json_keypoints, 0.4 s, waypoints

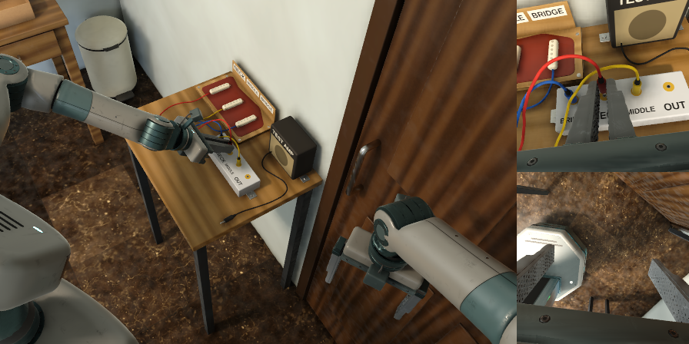R 439 -359 273, 0 0 -100, 0 -100 0, 128. L 737 130 74, 65 -35 -67, -48 -88 0, 11. Base. Camera 25 -323 1135, 52 26 -81, 49 -87 4
{"right": {"points": [439.3, -359.0, 393.2, 439.0, -284.9, 273.3, 439.1, -432.9, 273.1]}, "left": {"points": [658.7, 172.0, 154.0, 729.9, 116.5, 73.5, 744.4, 143.4, 73.6]}, "base": [0.0, 0.0, 0.000]}

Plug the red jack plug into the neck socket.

{"right": {"points": [439.2, -358.6, 393.3, 439.1, -284.6, 273.2, 439.1, -432.6, 273.3]}, "left": {"points": [660.0, 172.5, 142.3, 733.3, 121.6, 61.4, 742.9, 139.4, 61.5]}, "base": [-0.1, -0.3, 0.000]}
